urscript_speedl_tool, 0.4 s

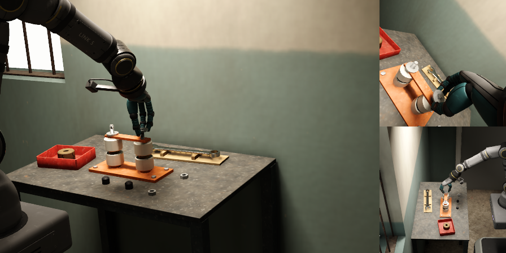R -138 404 1372, 1 100 0, 36 0 93, 24, tips 13 21 104, 20 58 105, 5 57 105. Base. Camera 1319, -2 28 96, 100 6 0

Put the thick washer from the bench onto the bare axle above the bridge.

speedl(in_tool([0.001, 0.000, 0.033, 0.00, 0.00, 0.00]), a=5)
rq_move(227)
set_thumb([0.000, 0.000, 0.000])
set_index([0.000, 0.000, 0.000])
set_middle([0.000, 0.000, 0.000])
set_base([0.000, 0.000, 0.000])
